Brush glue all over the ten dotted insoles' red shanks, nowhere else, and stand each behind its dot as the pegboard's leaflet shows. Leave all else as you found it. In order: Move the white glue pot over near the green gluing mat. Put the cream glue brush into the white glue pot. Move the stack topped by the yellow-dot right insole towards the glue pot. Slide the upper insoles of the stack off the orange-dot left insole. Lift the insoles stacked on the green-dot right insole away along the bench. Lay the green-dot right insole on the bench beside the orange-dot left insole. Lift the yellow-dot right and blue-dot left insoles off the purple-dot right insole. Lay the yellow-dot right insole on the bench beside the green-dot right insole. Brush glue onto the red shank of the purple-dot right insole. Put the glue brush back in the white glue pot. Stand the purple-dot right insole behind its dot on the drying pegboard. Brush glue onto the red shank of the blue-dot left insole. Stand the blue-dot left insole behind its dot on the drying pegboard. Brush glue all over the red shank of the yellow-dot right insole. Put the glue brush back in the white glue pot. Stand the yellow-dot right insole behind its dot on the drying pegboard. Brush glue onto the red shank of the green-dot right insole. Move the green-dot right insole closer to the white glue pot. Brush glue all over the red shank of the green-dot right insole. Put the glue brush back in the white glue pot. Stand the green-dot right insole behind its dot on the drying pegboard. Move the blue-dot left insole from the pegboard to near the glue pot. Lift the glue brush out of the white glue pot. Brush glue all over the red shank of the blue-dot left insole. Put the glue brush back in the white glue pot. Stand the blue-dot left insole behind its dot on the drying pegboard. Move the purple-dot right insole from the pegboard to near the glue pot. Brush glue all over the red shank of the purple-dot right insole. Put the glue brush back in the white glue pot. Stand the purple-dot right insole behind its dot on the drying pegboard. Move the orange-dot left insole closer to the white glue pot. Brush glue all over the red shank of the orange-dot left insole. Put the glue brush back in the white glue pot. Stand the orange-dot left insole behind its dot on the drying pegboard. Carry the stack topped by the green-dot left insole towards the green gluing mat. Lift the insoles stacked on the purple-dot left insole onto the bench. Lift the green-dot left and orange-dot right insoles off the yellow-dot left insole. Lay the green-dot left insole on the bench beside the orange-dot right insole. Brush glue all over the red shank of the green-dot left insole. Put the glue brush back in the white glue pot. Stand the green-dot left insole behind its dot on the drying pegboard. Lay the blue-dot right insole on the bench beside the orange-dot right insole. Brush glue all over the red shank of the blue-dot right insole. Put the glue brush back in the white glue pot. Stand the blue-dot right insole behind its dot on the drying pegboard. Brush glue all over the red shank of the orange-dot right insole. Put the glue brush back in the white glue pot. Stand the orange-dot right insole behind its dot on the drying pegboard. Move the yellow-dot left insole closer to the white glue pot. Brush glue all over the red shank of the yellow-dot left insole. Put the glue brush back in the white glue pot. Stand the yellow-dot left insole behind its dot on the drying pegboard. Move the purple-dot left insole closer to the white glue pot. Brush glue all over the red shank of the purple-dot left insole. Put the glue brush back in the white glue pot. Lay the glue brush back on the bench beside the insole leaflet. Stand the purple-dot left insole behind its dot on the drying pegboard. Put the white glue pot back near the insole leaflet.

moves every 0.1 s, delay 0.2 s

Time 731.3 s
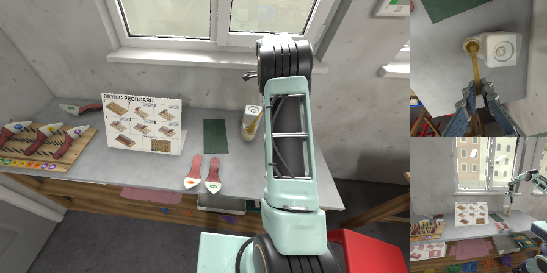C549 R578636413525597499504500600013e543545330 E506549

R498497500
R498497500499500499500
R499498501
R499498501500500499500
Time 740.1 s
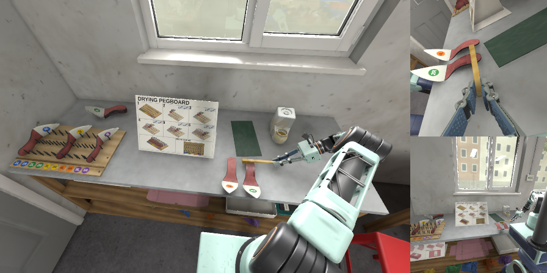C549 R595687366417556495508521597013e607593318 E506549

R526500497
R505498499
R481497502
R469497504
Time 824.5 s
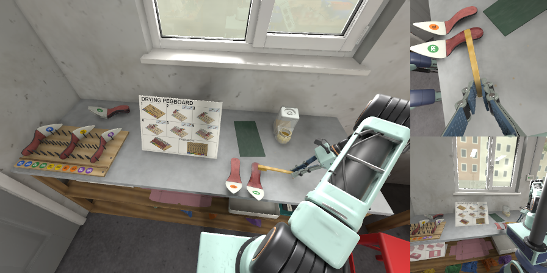C549 R612684351441581496521520596013e602566316 E506549

R501504520498500500500
R500504520500500499500
R500504518502500499500
R500497500503501499500
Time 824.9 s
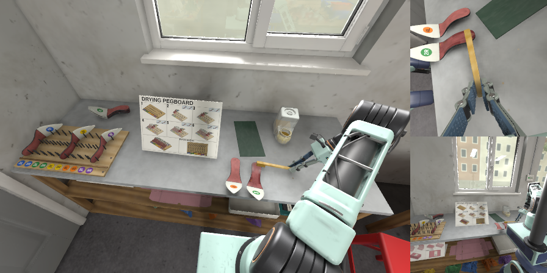C549 R613686359442581493521523595013e601573320 E506549

R501490480503501499500
R499489466
R497493464501499500500
R498500480
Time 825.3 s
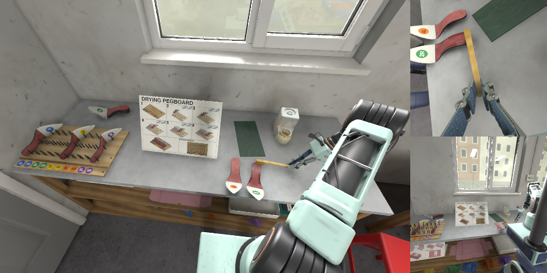C549 R613685359443582496522520596013e601570319 E506549

R501504500498499500500
R501505514497500500500
R501504519497500500500
R501504520498500500500
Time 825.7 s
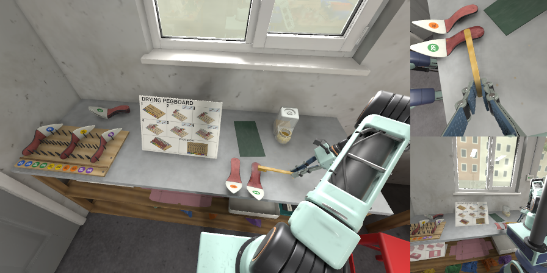C549 R612684350443582496521519596013e602564316 E506549

R501504520498500500500
R500504521500500499500
R500504517502500499500
R500497500503500499500
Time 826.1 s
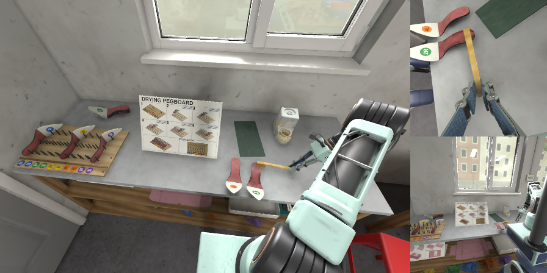C549 R612686359443582492521524595013e600572320 E506549

R500490481503500499500
R499489467
R497494464501500500500
R498500479500500500500
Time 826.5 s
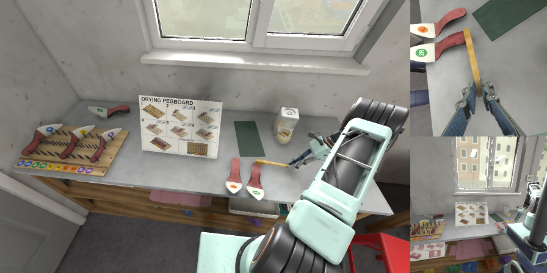C549 R612685359445583495521520596013e600569319 E506549

R501503499498500500500
R502505513497499500500
R501505519497499500500
R500504521498500499500
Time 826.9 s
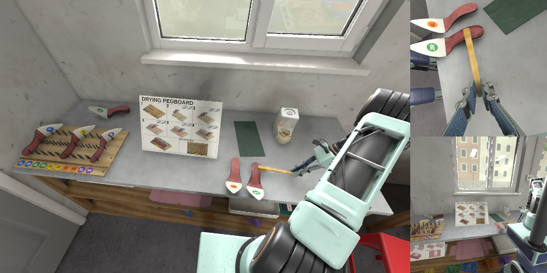C549 R612684351445583496522519596013e601563316 E506549

R501504520498501499500
R501504520500501499500
R500504517502500499500
R500497501503500499500
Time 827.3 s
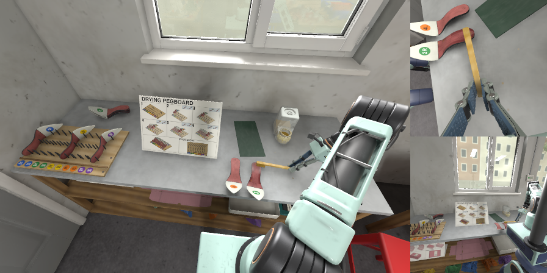C549 R612686359445583492521523595013e599571321 E506549

R500490481503500500500
R499489467
R497494464501500500500
R498500480
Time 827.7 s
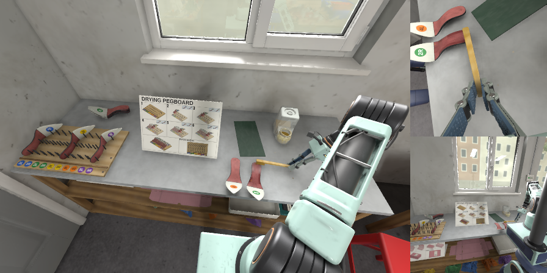C549 R612685360446584494521521596013e599568319 E506549

R500503500498499500500
R502505514497499500500
R501505519497500500500
R501504519498500499500
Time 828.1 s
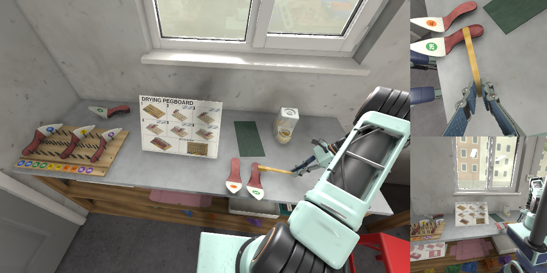C549 R612684351446584495521519596013e600562317 E506549

R501504519498500499500
R501504520500500499500
R500503517
R492496497503500499500
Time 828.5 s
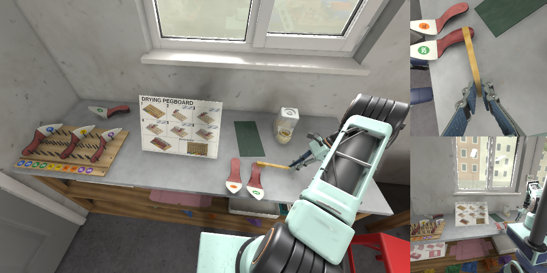C549 R612685359447584491521523595013e598570321 E506549

R484488477505500499500
R478487467511500498500
R476492466516500497500
R480498465520500496500
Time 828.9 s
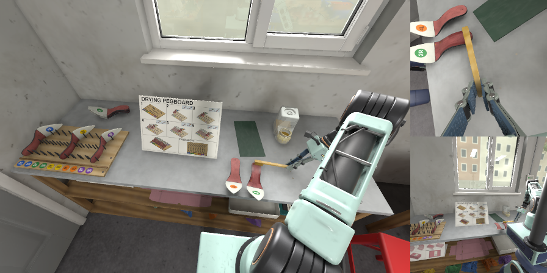C549 R609684358448586495521519596013e597563320 E506549

R487503463524500495500
R488505472520500495500
R481503491510500498500
R481502505
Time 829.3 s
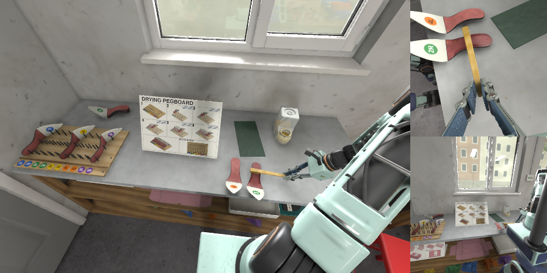C549 R601683343455586521522487597013e602544301 E506549

R491502504499499500500
R505501498
R517501495500500499500
R522501495
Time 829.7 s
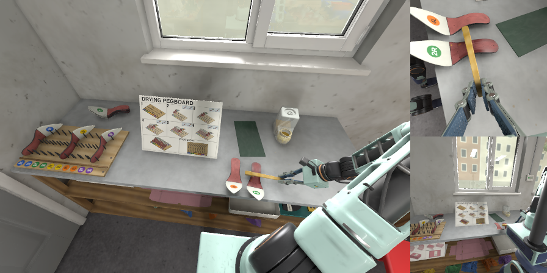C549 R595684341456585529521479595013e604542295 E506549

R524500494
R513499496
R493497502
R479497506
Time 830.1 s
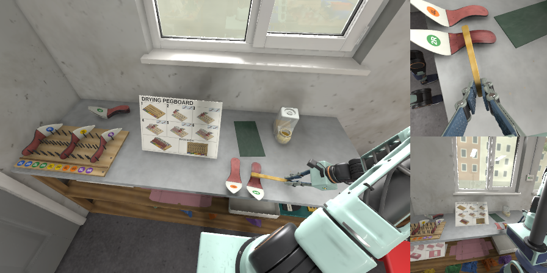C549 R603684339457586529521479595013e606544295 E506549

R474499507
R480502505
R492503502500500500500
R506501498
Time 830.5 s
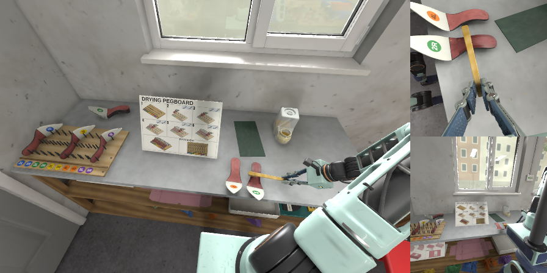C549 R597683340457586529521479595013e604542295 E506549

R516500495500501499500
R521500494
R522501493
R517498499496500501500
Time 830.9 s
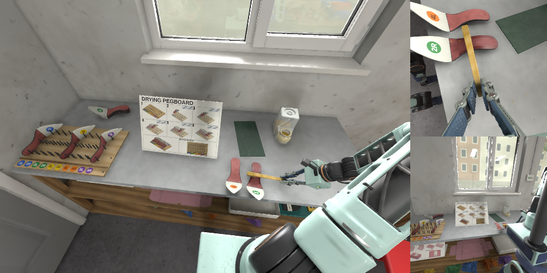C549 R598684340458586529521478595013e604542295 E506549

R507492512490500502500
R502490525486500502500
R505492533486500502500
R507496528490500502500
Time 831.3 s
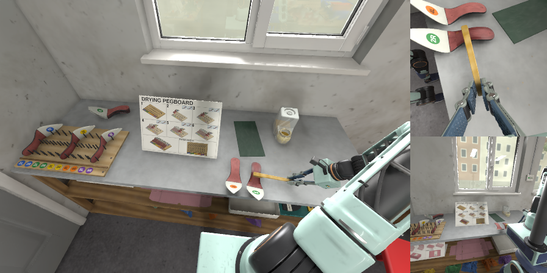C549 R605682341457587523522485596013e602543299 E506549

R504499514
R500500503500500500500
hold
hold
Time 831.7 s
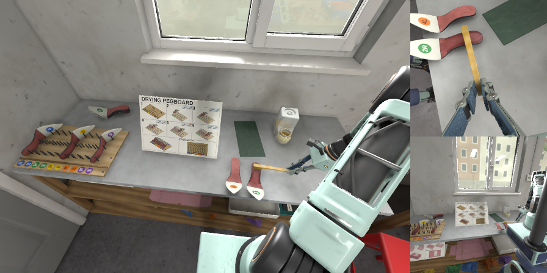C549 R607680351455589510522500598013e596548311 E506549

R493502487500500501500
R486504473502500500500
R482506466511500498500
R482507464519500496500
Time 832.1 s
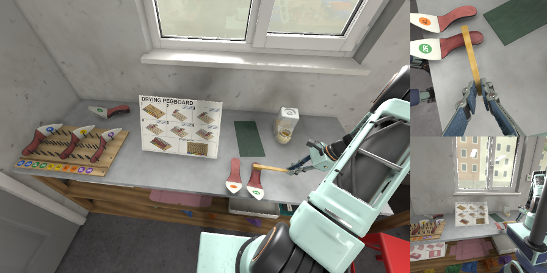C549 R605681349454588510522500598013e596547310 E506549

R485509464516500496500
R488510469508500498500
R483508487
R478504502
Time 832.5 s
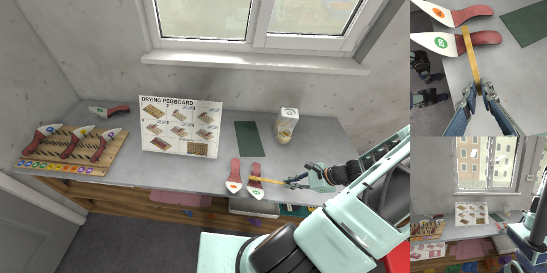C549 R598684334459587528522479595013e605541293 E506549

R485502505
R498502502500500499500
R512501497
R521500494
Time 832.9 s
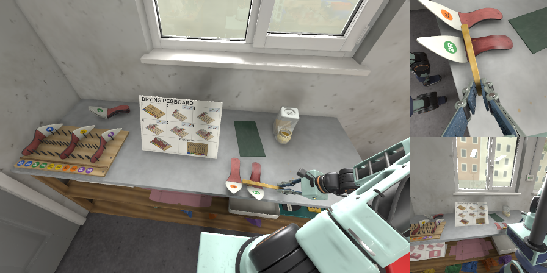C549 R591686331459586530521478595013e607541289 E506549

R525500493
R522500494500500499500
R504498499
R483497505
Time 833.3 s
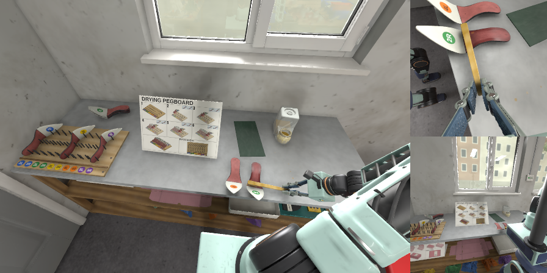C549 R597686329460586530521477595013e608542289 E506549

R473498507
R475500507
R486502504
R498502500
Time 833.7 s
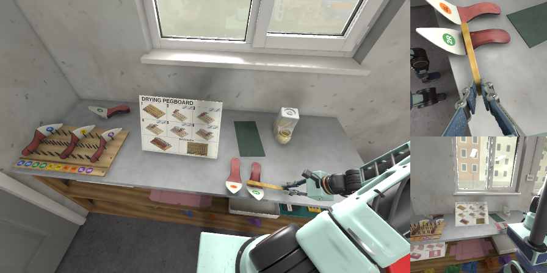C549 R595686330461587530521477595013e607540289 E506549

R511501497500500500500
R521500495
R525500493
R523500494500500499500
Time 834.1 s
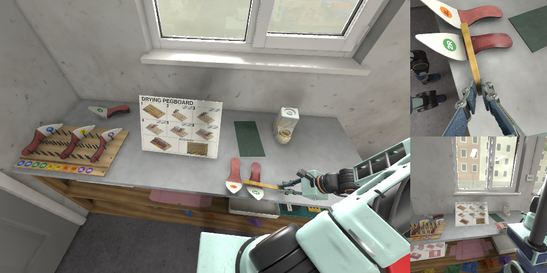C549 R593686330461587530521477595013e607541289 E506549

R504499499
R483497504
R474498507
R475500507
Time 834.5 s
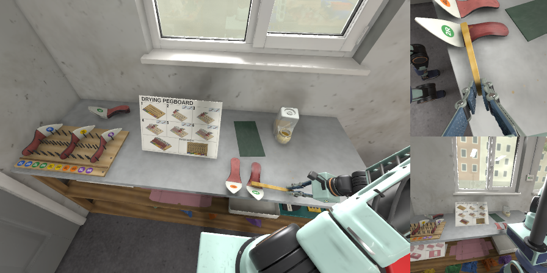C549 R600686329461587530521477595013e608541288 E506549

R485502504
R499502500500501500500
R512501497
R520501495500500499500
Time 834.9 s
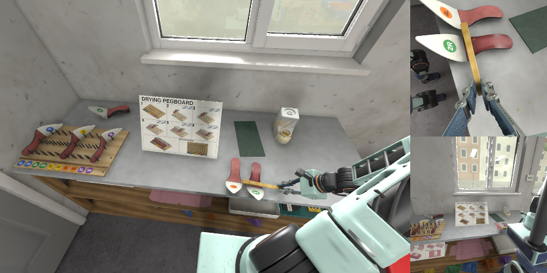C549 R591686331462588530521477595013e606540289 E506549

R522500494
R523500494499500499500
R528498491
R528497489
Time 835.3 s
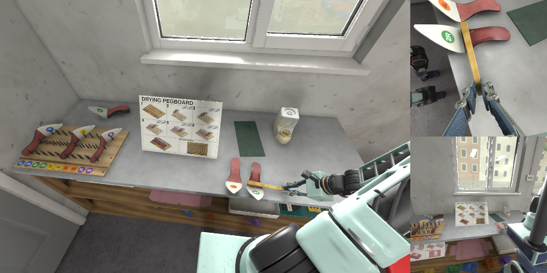C549 R598686329463588530521476595013e607541288 E506549

R509498494
R487501502
R486502504
R498502501500500499500
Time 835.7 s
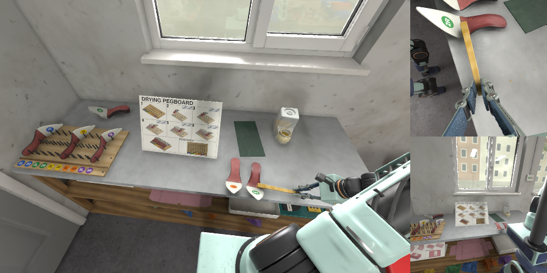C549 R607686326463588530521477595013e608541288 E506549

R510501498
R517500496
R519500495
R517500495
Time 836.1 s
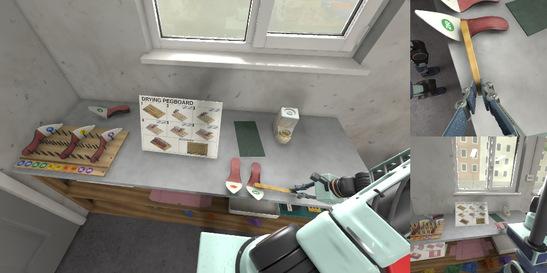C549 R606686327464589529521477595013e608541288 E506549

R503498499
R487497503500501499500
R479498505
R480500505
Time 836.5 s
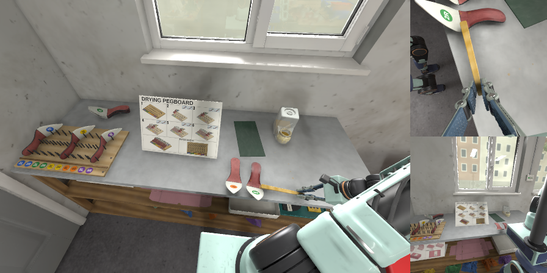C549 R612686325464589530521477595013e609542287 E506549

R489502503
R499503501
R509502498
R516501495500500499500
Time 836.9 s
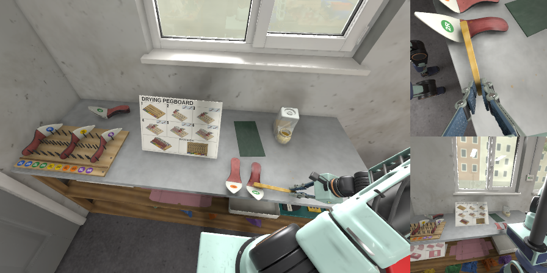C549 R604686327465589530521477595013e607540287 E506549

R520500494
R518499495
R504498500
R486497504
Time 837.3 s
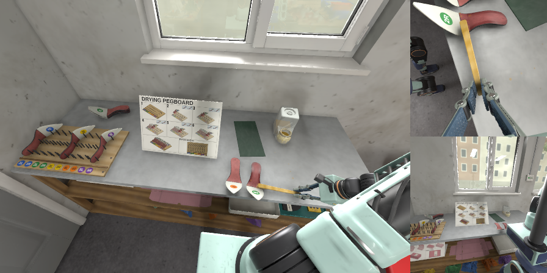C549 R610686325466589530521476595013e609541287 E506549

R478498506499500499500
R480500505
R489502503
R499502500
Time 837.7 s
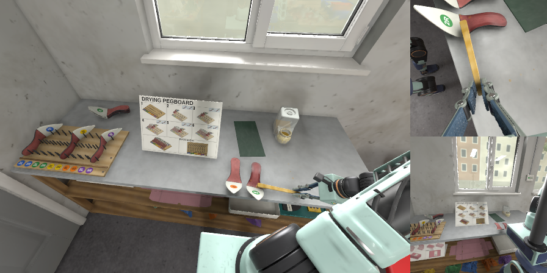C549 R607686326466590529521477595013e607540287 E506549

R509501498
R516501496
R520501494500500499500
R518500495
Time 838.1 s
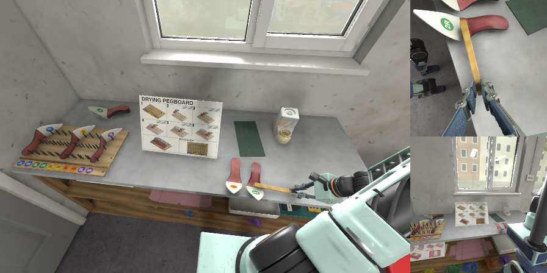C549 R605686327466590529521477595013e607540288 E506549

R503496502
R488492513499500500500
R485489528495500500500
R490488538490500502500
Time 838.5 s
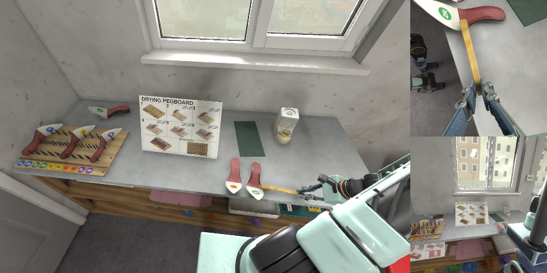C549 R611686326467590529521477595013e608541287 E506549

R496490545485500504500
R499494543484500504500
R500497526490500502500
R500499508
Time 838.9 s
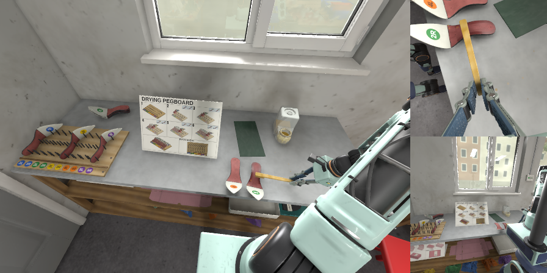C549 R607681341464592516521491597013e596540304 E506549

R501500500501501500500
hold
R500499500
R500490500
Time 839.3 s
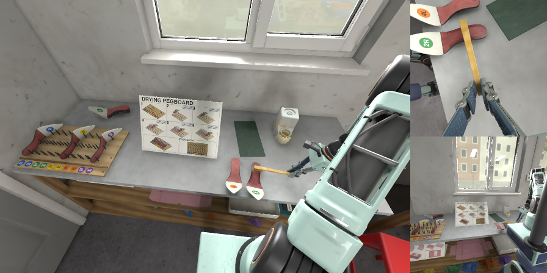C549 R606680348463592508521500598013e592544311 E506549

R501481502
R507473515500498497500
R514468529499496493500
R517466535499495491500
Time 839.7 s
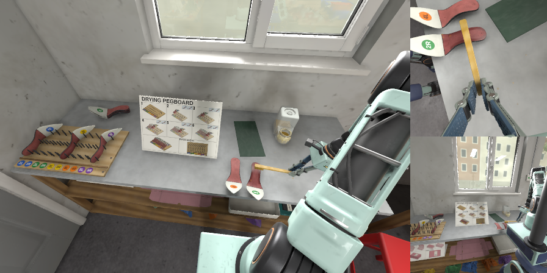C549 R607676348463592508522500598013e590541310 E506549

R517466537500495491500
R518466537500495491500
R518466538499495491500
R518467537499495491500
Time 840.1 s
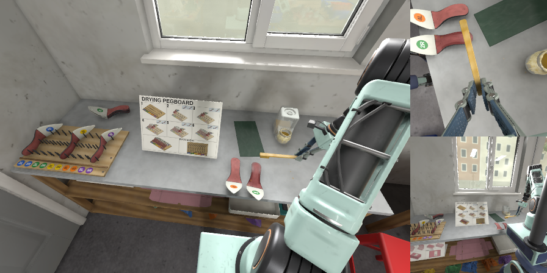C549 R613662362473596506515498599013e582537313 E506549

R517468536499495491500
R518467536499495490500
R518467537499494490500
R517467537499495491500
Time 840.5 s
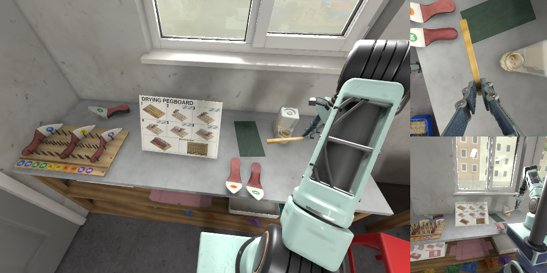C549 R621647379486599503507498600013e577540318 E506549

R517469536499495492500
R513477527499496494500
R509485517499497496500
R505492509500499498500
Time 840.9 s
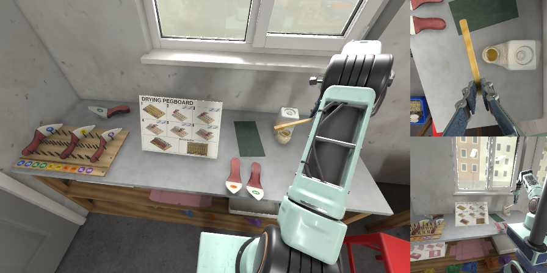C549 R627634393498600500499500600013e577549325 E506549

hold
hold
hold
R500500501500500495500
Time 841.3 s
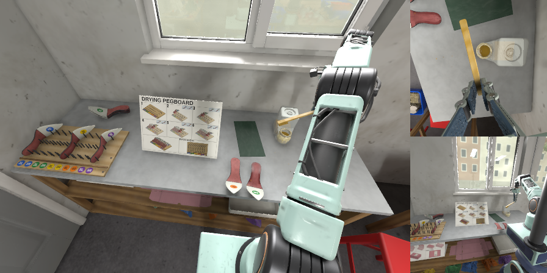C549 R630628400504600499496501600013e579556327 E506549

R499499504500500490500
R496498507501500486500
R497499508501500483500
R497499507500500482500
